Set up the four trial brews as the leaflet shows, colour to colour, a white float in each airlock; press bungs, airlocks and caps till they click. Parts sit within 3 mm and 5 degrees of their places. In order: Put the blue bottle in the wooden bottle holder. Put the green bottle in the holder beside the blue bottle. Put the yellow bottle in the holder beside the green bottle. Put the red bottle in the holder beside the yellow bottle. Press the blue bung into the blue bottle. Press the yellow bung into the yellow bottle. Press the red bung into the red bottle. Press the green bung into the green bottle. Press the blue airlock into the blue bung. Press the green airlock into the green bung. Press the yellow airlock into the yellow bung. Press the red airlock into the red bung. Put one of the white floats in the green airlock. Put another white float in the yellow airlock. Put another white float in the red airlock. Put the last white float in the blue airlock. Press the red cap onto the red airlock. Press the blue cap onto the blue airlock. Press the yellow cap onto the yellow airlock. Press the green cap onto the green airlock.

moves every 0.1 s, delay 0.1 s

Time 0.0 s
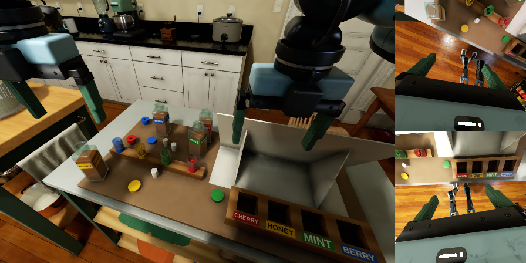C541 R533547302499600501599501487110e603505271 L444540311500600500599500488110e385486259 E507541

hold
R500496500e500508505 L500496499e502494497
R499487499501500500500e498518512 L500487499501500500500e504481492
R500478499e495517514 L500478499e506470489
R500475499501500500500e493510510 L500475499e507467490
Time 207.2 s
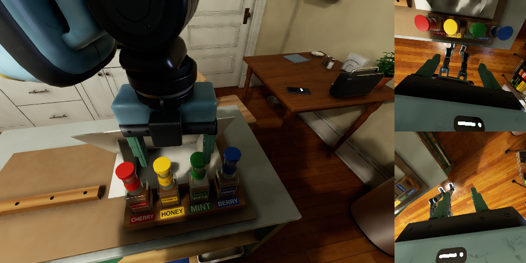C545 R610560300500600501599500484048e645534238 L491553290501600498600499507090e416512294 E499545

hold
hold
hold
hold
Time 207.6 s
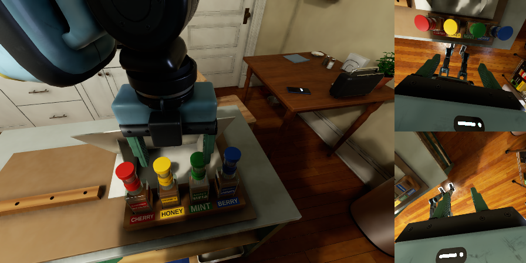C545 R610560300500600501599500484048e645534238 L491553290501600498600499507090e416512294 E499545

done
